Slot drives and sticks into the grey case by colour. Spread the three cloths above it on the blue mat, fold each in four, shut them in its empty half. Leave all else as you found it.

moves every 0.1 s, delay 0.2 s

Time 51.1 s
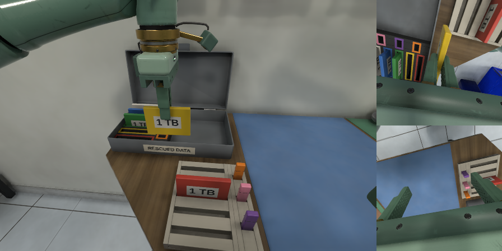C534 R545525259500600500400500509110e609501254 L484547326500600500491500400009e422510293 E506534

L467502519500501500500
L470503519
L476505519501500500500
L480507519
L486513518
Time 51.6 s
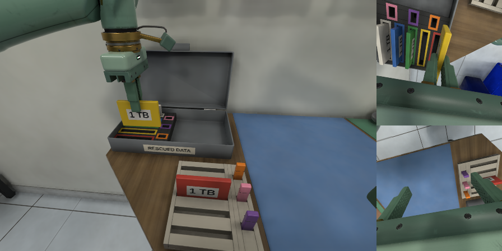C534 R545525259500600500400500509110e609501254 L466549337501600500490500400009e413511291 E506534

L490520516
L494519513
L496515509
L499507504
hold
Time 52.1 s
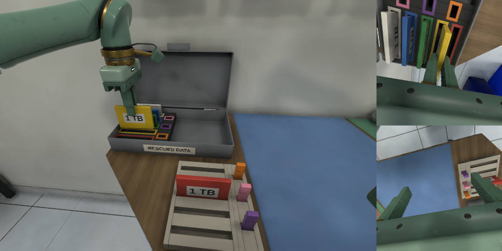C534 R545525259500600500400500509110e609501254 L461558345500600500490500401009e413516293 E506534

hold
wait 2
L499499499
L499501499
L499503499
L500504499
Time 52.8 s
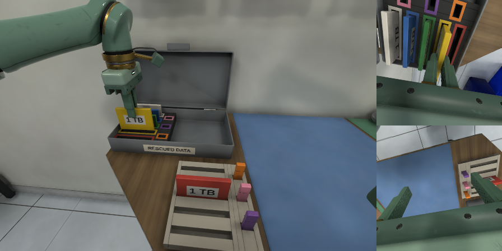C534 R545525259500600500400500509110e609501254 L461559345500600500490500400009e412517293 E506534

L500505500
L500505500
L500504499
L500504499
L500504499
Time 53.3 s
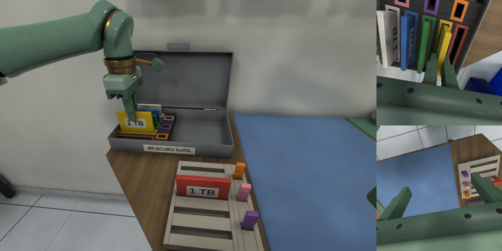C534 R545525259500600500400500509110e609501254 L461562345500600500490500400009e412519293 E506534

L500504499
L500504499
L500504499
L500505499
L500505500
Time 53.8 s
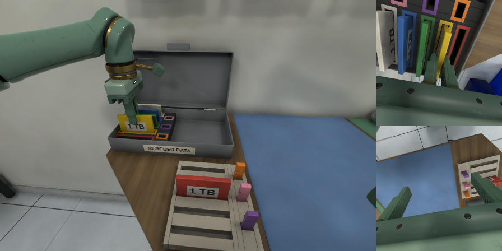C534 R545525259500600500400500509110e609501254 L461565345500600500490500401009e411520294 E506534

L499504500
L499504499
L500504499
L500504499
L500504499
